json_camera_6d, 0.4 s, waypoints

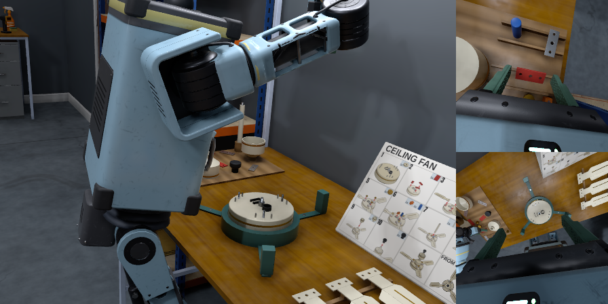R 252 -291 1272, -6 94 34, 34 34 -88, 110. L -150 0 1813, -55 84 -1, -50 -32 80, 78. Base. Camera 668, 6 -94 -34
{"right": {"position": [0.252, -0.291, 1.272], "rotation": [0.937, -0.059, 0.343, 0.342, 0.338, -0.877], "gripper": 0.110}, "left": {"position": [-0.150, 0.000, 1.813], "rotation": [-0.668, -0.441, -0.599, -0.504, -0.323, 0.801], "gripper": 0.078}, "base": [0.000, 0.000, 0.000]}

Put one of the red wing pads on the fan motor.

{"right": {"position": [0.253, -0.291, 1.272], "rotation": [0.937, -0.059, 0.343, 0.342, 0.338, -0.877], "gripper": 0.110}, "left": {"position": [-0.151, 0.021, 1.821], "rotation": [-0.667, -0.439, -0.602, -0.504, -0.330, 0.798], "gripper": 0.078}, "base": [0.000, 0.000, 0.000]}
